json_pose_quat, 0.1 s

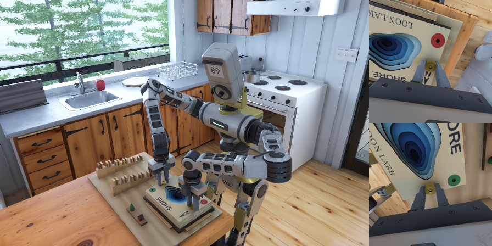R 414 -46 74, 0 0 -100, 100 -7 0, 25. L 415 159 76, 0 0 -100, -3 100 0, 26. Base. Camera 927 770 802, -56 -71 -42, -77 63 -3
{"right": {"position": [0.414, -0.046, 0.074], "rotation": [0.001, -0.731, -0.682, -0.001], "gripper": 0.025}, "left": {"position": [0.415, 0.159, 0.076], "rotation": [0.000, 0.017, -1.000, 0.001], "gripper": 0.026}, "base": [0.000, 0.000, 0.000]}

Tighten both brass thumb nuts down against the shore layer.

{"right": {"position": [0.415, -0.046, 0.074], "rotation": [0.001, -0.730, -0.683, -0.002], "gripper": 0.000}, "left": {"rotation": [0.001, 0.010, -1.000, 0.001], "gripper": 0.000}}
